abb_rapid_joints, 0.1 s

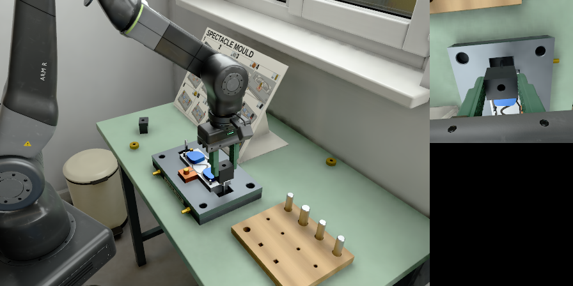R joints 31 30 98 0 52 83, 392 -277 102, 1 0 -100, -91 42 -1, 39. Torso joints 355. Camera -166 -630 611, 69 47 -56, 56 -83 0
MoveAbsJ [31.2,29.7,97.9,0.2,51.8,83.3], vmax, fine, tool0;
g_MoveTo 39.3;
Set_torso [355.0];

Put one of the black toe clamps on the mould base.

MoveAbsJ [31.2,31.1,98.6,0.2,49.7,83.3], vmax, fine, tool0;
g_MoveTo 29.5;
